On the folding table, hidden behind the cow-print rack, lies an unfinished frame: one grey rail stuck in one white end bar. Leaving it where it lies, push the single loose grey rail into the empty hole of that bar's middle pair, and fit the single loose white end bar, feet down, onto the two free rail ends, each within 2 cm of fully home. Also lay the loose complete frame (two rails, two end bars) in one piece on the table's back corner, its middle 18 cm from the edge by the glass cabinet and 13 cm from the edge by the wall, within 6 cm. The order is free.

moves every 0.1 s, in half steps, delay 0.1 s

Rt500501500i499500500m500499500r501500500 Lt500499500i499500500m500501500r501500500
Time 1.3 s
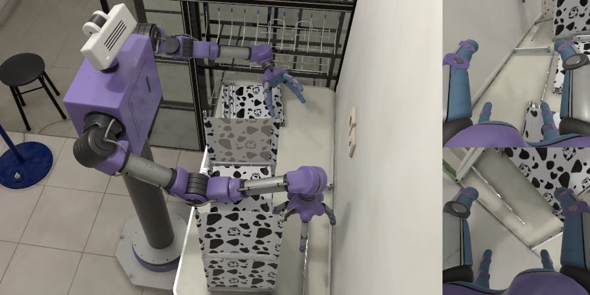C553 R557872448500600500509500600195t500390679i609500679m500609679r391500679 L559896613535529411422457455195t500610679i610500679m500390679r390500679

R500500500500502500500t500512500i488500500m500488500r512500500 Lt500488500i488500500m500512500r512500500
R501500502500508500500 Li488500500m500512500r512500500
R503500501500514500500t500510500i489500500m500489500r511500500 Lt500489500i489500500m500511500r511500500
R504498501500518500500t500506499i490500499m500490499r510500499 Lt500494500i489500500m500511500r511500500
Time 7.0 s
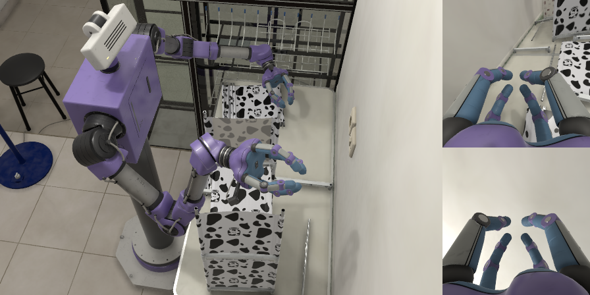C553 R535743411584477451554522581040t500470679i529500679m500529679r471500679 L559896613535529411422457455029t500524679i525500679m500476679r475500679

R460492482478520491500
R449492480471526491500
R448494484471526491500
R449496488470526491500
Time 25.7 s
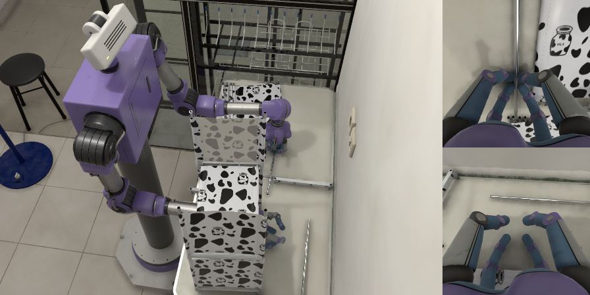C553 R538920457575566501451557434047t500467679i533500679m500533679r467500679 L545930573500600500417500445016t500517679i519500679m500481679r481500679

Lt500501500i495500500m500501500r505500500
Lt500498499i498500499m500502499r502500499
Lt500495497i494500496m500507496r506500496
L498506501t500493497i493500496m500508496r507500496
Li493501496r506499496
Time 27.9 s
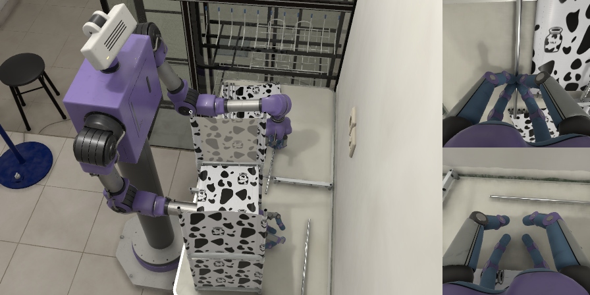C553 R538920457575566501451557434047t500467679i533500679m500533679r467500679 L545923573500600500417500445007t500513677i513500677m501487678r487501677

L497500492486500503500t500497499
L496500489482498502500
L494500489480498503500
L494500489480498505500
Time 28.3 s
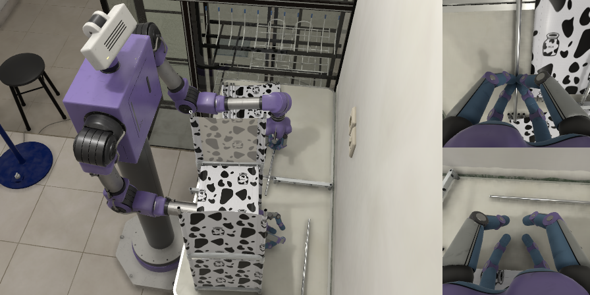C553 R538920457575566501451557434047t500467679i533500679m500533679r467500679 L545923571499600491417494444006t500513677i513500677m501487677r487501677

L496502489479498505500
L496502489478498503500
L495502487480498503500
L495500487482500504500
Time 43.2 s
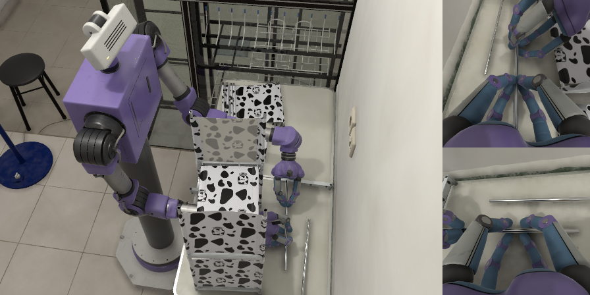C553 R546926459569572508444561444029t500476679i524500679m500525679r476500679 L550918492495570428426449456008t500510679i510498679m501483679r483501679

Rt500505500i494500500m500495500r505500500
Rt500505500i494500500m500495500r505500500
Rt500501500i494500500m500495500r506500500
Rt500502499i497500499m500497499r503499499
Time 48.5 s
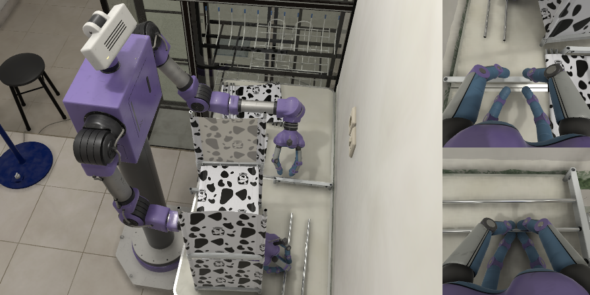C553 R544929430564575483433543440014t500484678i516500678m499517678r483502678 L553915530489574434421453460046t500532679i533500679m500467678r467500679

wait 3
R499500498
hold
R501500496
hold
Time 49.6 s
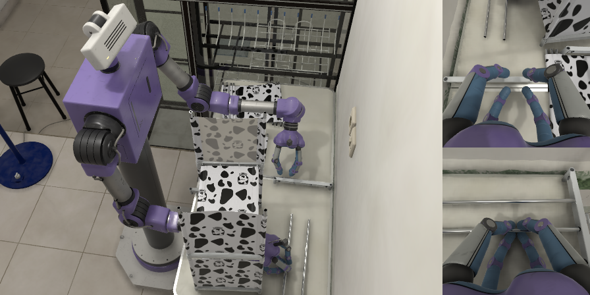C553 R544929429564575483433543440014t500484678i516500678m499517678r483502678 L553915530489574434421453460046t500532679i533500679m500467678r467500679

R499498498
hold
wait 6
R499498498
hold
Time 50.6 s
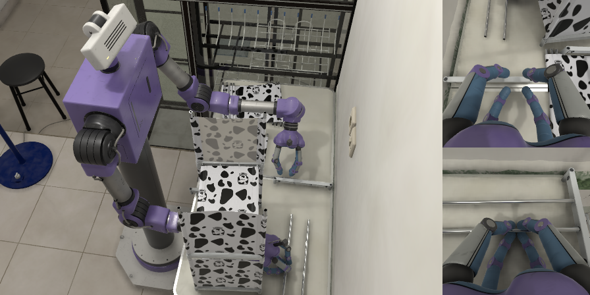C553 R544928428564575483433543440014t500484678i516500678m499517678r483502678 L553915530489574434421453460046t500532679i533500679m500467678r467500679

hold
R499500498
hold
R501500497
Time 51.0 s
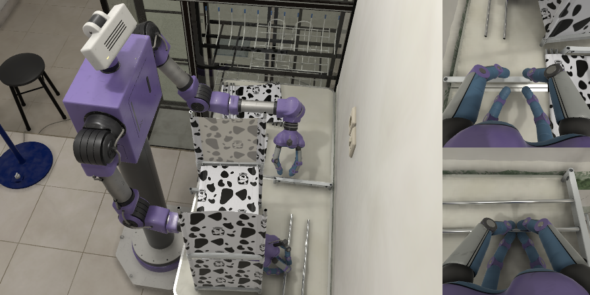C553 R544928428564575483433543440014t500484678i516500678m499517678r483502678 L553915530489574434421453460046t500532679i533500679m500467678r467500679

hold
hold
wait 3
R499500503
R501500502
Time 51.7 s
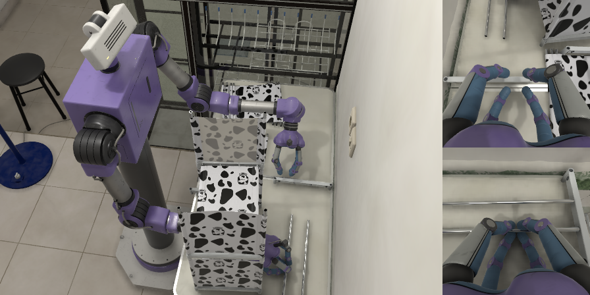C553 R544928428564575483433543440014t500484678i516500678m499517678r483502678 L553915530489574434421453460046t500532679i533500679m500467678r467500679

hold
hold
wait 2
R499500498
hold
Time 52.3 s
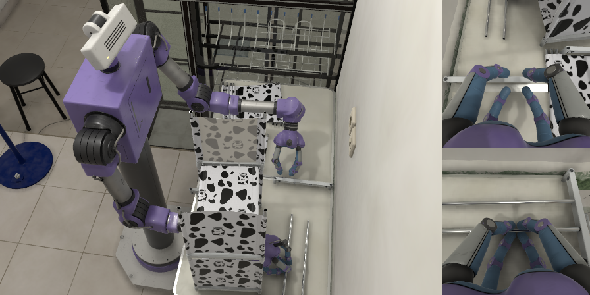C553 R544928428564575483433543440014t500484678i516500678m499517678r483502678 L553915530489574434421453460046t500532679i533500679m500467678r467500679

R499500498
R499498498
hold
R499500498
hold
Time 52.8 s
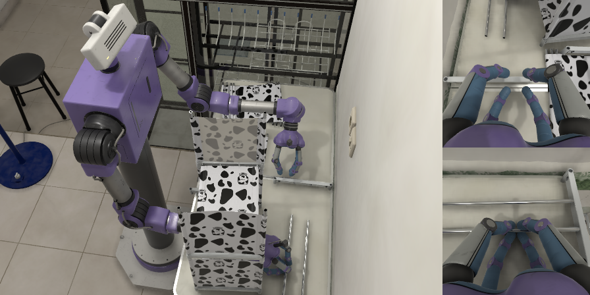C553 R544928428564575483433543440014t500484678i516500678m499517678r483502678 L553915530489574434421453460046t500532679i533500679m500467678r467500679

R499500498
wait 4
R499500498
hold
R499500498
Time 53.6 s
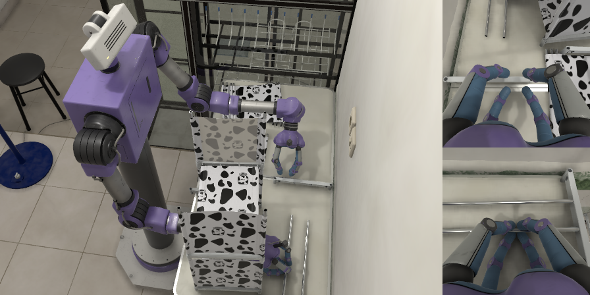C553 R544928427564575483433543440014t500484678i516500678m499517678r483502678 L553915530489574434421453460046t500532679i533500679m500467678r467500679

R499500498
R501500496
hold
R500500500
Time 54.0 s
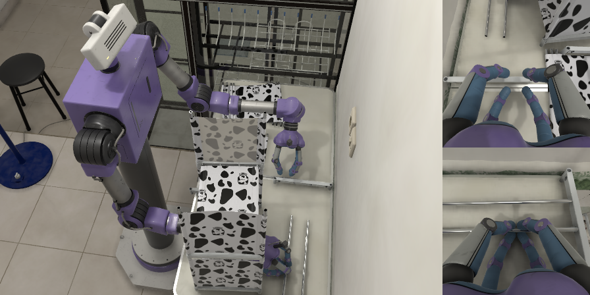C553 R544928426564575483433543440014t500484678i516500678m499517678r483502678 L553915530489574434421453460046t500532679i533500679m500467678r467500679

hold
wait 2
L499508503t500502500i501500500m500499500r498500499
R499498498503500501500 L499518504496500501500
L500528506494500502500r498500500
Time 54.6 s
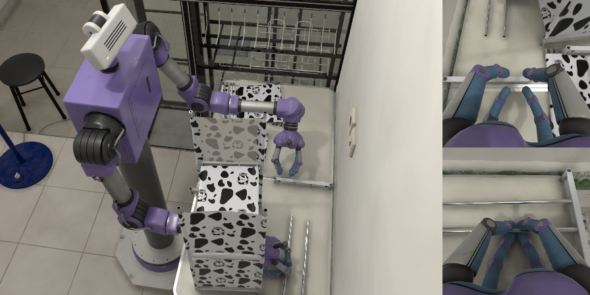C553 R544928426564575483433543440014t500484678i516500678m499517678r483502678 L553916531489574434421453460047t500533678i533500679m500467678r467500679

R501496496502500499500 L502532506494500500500i501500500
R501496496504500499500 L500528500496500499500
R499496496 L498522494
R499496496504500499500 L497516491498500501500
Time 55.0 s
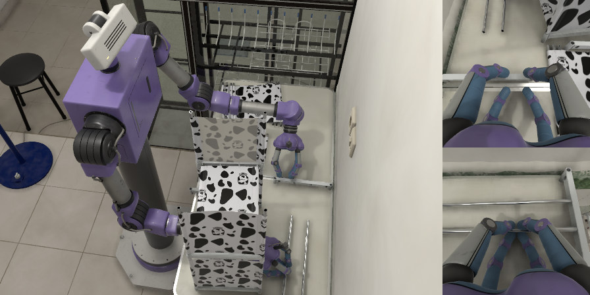C553 R544927426564575485433545441014t500484678i516500678m499517678r483502678 L553922531488571431422450462049t500534679i534500679m500466678r465500679

R499496496 L497514491
R501496496 L498512488
R499496496502500499500 L498510488
L499510490
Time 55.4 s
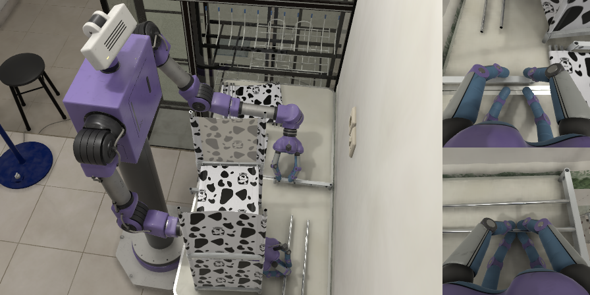C553 R544927425564575486433546441014t500484678i516500678m499517678r483502678 L552925529488571430422450463049t500534679i534500679m500466678r465500679

R499498498502500499500 L498508494
hold
L499500498
hold
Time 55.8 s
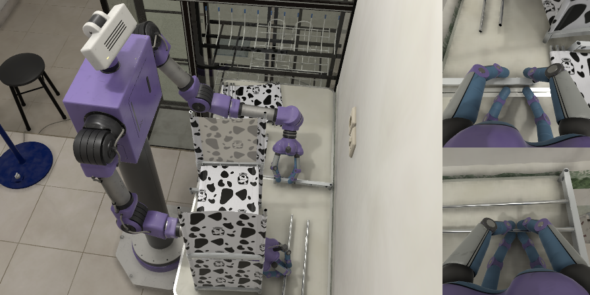C553 R544926425565575486433547442014t500484678i516500678m499517678r483502678 L552926528488571430422450463049t500534679i534500679m500466678r465500679

hold
Lt500495500i494500500m500505500r506500500
R500498500502500499500 Lt500489500i488500500m500511500r512500500
Lt500489500i488500500m500511500r512500500
R499496498504500501500 Lt500492500i492500499
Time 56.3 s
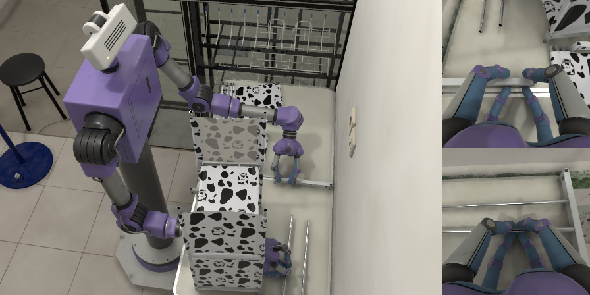C553 R544926425565575487434547442014t500484678i516500678m499517678r483502678 L552926527488571430422450463041t500530679i530500679m500470679r469500679

R499496498504500501500 Lt500499498i496500497m501503498r504500497
R500494500504500499500 Lt500496496i492499494m501507495r508501494
R500496500504500499500
R500496500504500499500 Li493498497r506502497
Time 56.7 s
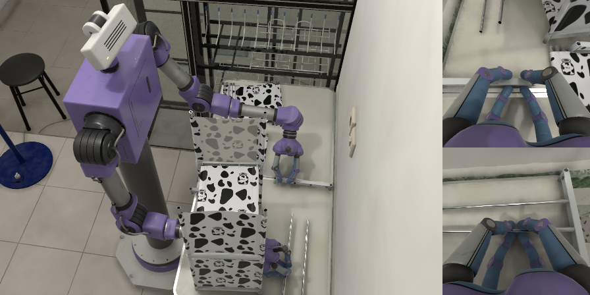C553 R544925425565575489434549443014t500484678i516500678m499517678r483502678 L552926527488571430422450463032t500526678i525501679m499474678r474499679

R500496500504500499500 Lm502504498
Lr504503498
Li494498497
hold
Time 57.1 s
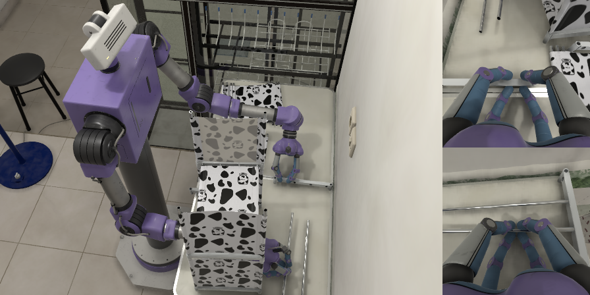C553 R544924425566575490434551445014t500484678i516500678m499518678r483502678 L552926527488571430422450463030t500526678i525501678m499476677r476499678

hold
L499496496
R499498498503500501500 L499492490r504504498
L497490467500504500500m503503499
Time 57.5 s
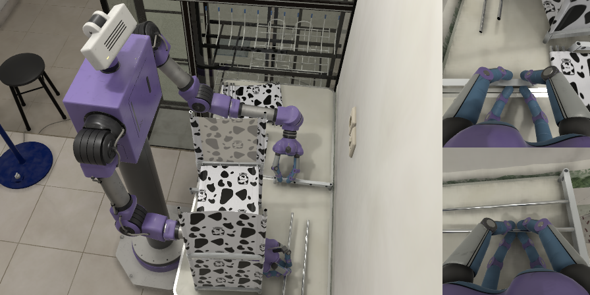C553 R544924425566575490434551445014t500484678i516500678m499517678r483502678 L552926527488571430422450463030t500526677i525501678m499476677r476499677

R500496500502498499500 L495492443500510500500
R500496500504498499500 L492494427502512499500r502502499
R499496498504500499500 L492496420502514499500
R499496498504500499500 L490500421502514499500
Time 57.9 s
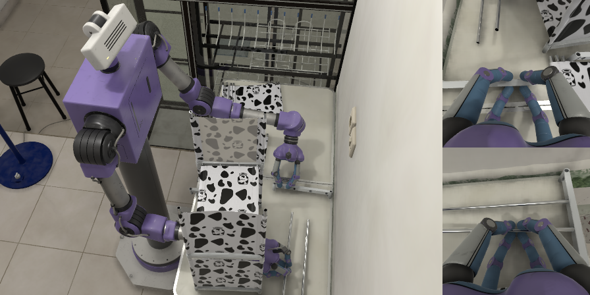C553 R543924425566575492434552445014t500484678i516500678m499518678r483502678 L551924517484571431420450467028t500524677i523500677m499477677r477501677

R500496500504500499500 L493500424500512500500
R500496500504500499500 L492502435500508500500t500497499m503503498
L492502446i496500498
R500498500502500499500 L493502460
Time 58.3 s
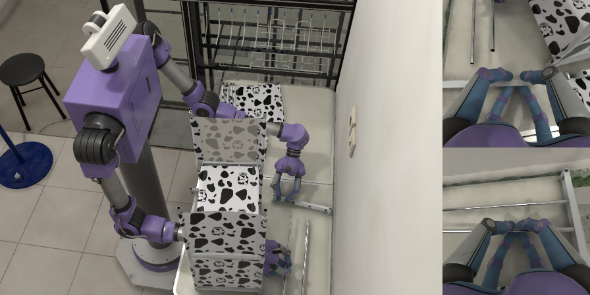C553 R543923424566575494435554447014t500484678i516500678m499518678r483502678 L549924501478571433417450474028t500524677i523500677m499477677r477501677

L495500474
L500500487
hold
L500500500
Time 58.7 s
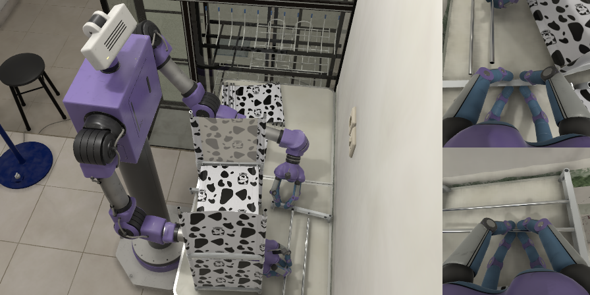C553 R543923425566575495435554447014t500484678i516500678m499518678r483502678 L548925495478571433417450474028t500524677i523501677m500477676r477501677

hold
R500498500 Lt500498499i497499499m502502500r501501500
L499500498500498500500t500499500i499500500m501501500
L499502496498498501500t500501500i501500500m500499500r499500500
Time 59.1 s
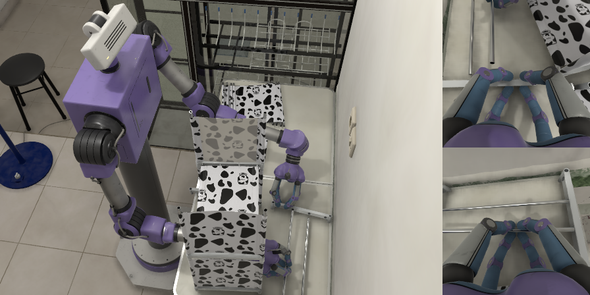C553 R543923424566575495435554447014t500484678i516500678m499518678r483502678 L548925495478571433417450474028t500524677i523501677m500477676r477501677

R500498500502500499500 L498502494498498501500t500503500i503500500m500497500r497500500
Rt499506497i493505496m505493496r507493496 L500504494t500504500i504500500m500496500r496500500
R499498498502500499500 L500504494
L500504494i503500500
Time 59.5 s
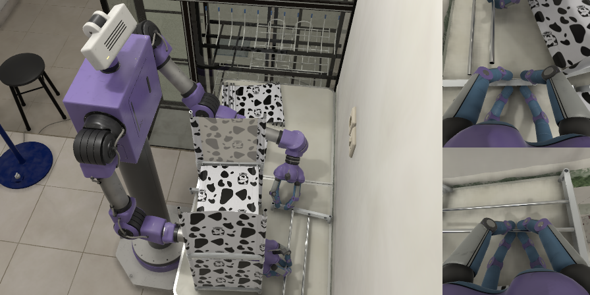C553 R543922424567574495435555447014t500484678i516500678m499518678r483502678 L547925494479571432418450473033t500527677i525501677m500475677r474500677

R500498500503500501500 L498504494
R500498500 L499504496
hold
L500500500
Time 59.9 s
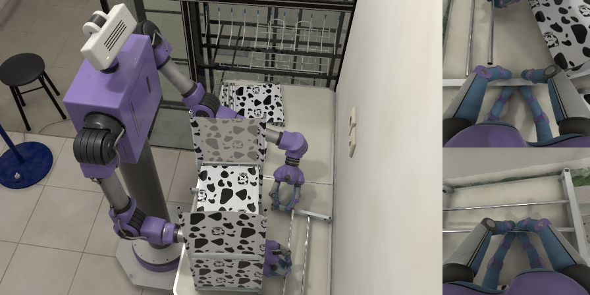C553 R543922424566575496435555448014t500484678i516500678m499517678r483502678 L547926493479571432418450473036t500529677i528501677m500473677r473500677

hold
hold
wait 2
R501500502 L499498503
R501500504 L495498504
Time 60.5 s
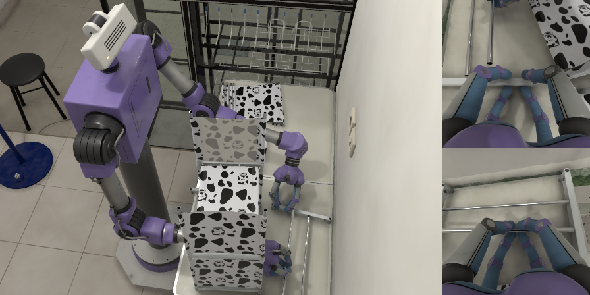C553 R543922424566575496435555448014t500484678i516500678m499517678r483502678 L547926493479571432418450473036t500529677i528501677m500473677r473500677

R499500504 L491500505t500501500i501500500m500499500r499500500
R499500504 L489500504t500502501i502499501m500497501r497500501
R499500504 L489500504t500503501i503499501m500496501r496500501
R501498504 L492500503
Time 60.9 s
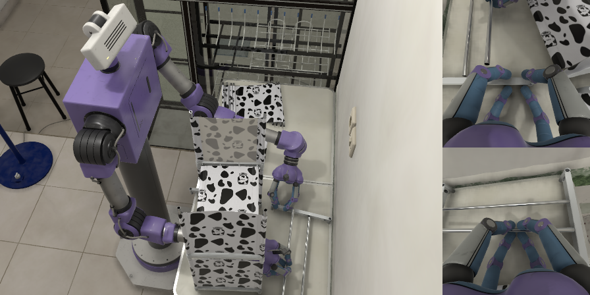C553 R543922425566575496435555448014t500484678i516500678m499517678r483502678 L546926494479571432418450473038t500529678i529501677m500472677r472500677

L496500501i502500501m500497501r497500501
R501500502 Li502500501
hold
hold
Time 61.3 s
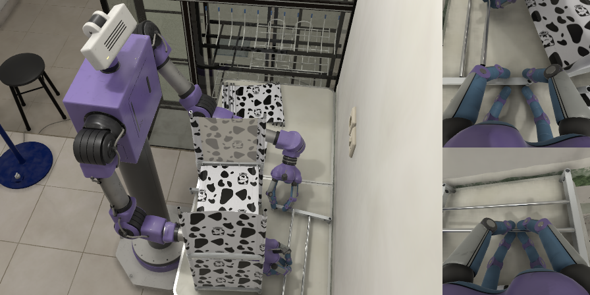C553 R544922426566575496435555448014t500484678i516500678m499517678r483502678 L545926494479571432418450473044t500532678i532500678m500468678r468500678

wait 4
R498498501502498499500
hold
R497500499
hold
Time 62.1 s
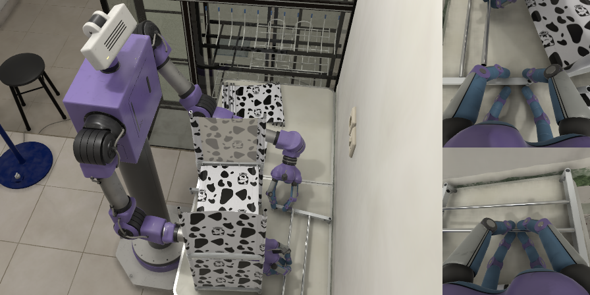C553 R543922426566575497435556448014t500484678i516500678m499517678r483502678 L545926494479571432418450473044t500532678i532500679m500468678r468500678

hold
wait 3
R501500502
hold
R501500502
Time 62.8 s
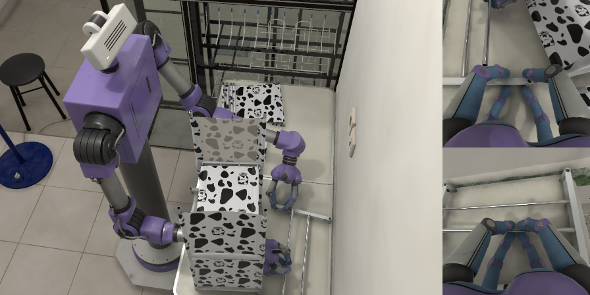C553 R543922426566575497435556448014t500484678i516499678m499517678r483502678 L545926494479571432418450473044t500532678i532500679m500468678r468500678

R499500503
hold
R501500502
R501500502
R501500502
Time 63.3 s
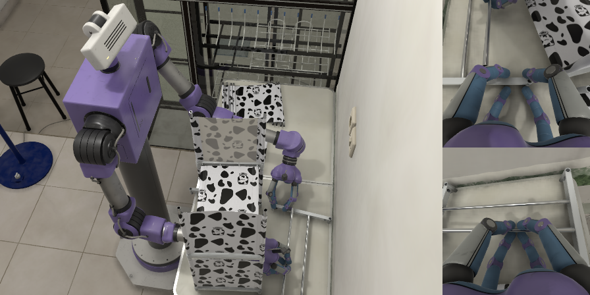C553 R543922426566575497435556448014t500484678i516500678m499517678r483502678 L545926494479571432418450473044t500532678i532500679m500468678r468500678

R499500503498500501500
R501500502
R501500502
R501500502
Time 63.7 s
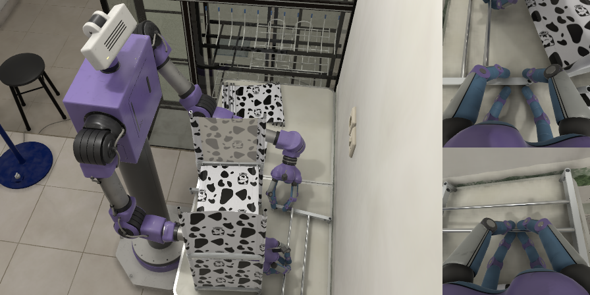C553 R543922427566575496435555448014t500484678i516500678m499517678r483502678 L545926494479571432418450473044t500532678i532500679m500468678r468500678

hold
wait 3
R501500502
hold
R501500502
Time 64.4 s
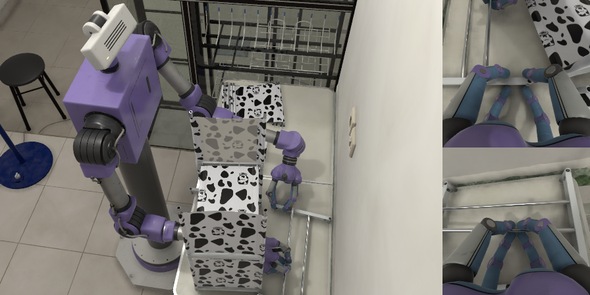C553 R543922427566575497435555448014t500484678i516500678m499517678r483502678 L545926494479571432418450473044t500532678i532500679m500468678r468500678

hold
R499502503497500499500
R499504503496500499500
R501506502494500502500
R502508499492500503500
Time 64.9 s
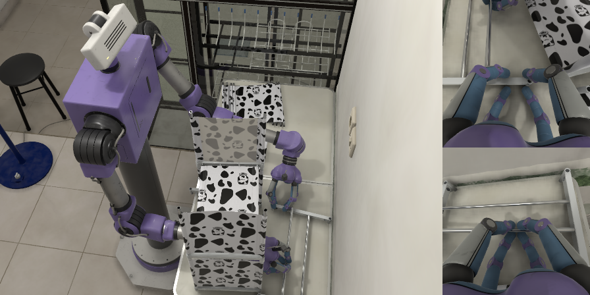C553 R543923428566575495435554447014t500484678i516500678m499517678r483502678 L545926494479571432418450473044t500532678i532500679m500468678r468500678

R501508502492500501500
R499508503494500500500
R499508503494500502500
R500508500494500502500
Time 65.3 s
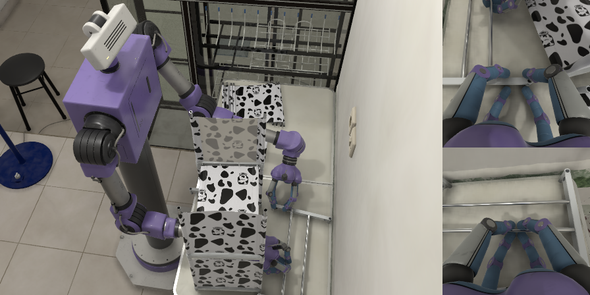C553 R543925428566575491435551444014t500484678i516500678m499517678r483502678 L545926494479571432418450473044t500532678i532500679m500468678r468500678

R500506500494500500500
R500504500
R501504502498500501500
R501502502498500501500
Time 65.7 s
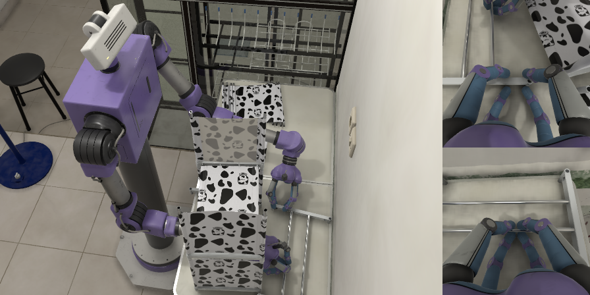C553 R543926428565575489434548442014t500484678i516500678m499517678r483502678 L545926494479571432418450473044t500532678i532500679m500468678r468500678

hold
hold
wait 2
R500502500
R502502499498502501500
